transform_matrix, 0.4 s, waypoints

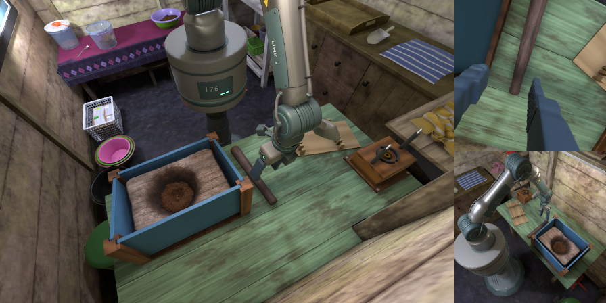R 565 104 932, -12 -4 -99, -29 96 0, 60. Base. Camera 862 -79 1504, -56 8 -83, 22 97 -6
matrix: -0.949 -0.292 -0.121 0.565 -0.290 0.956 -0.036 0.104 0.126 0.001 -0.992 0.932; gripper: 0.060
base: 0.000 0.000 0.000

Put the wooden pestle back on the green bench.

matrix: -0.948 -0.292 -0.125 0.566 -0.290 0.956 -0.037 0.103 0.130 0.001 -0.991 0.934
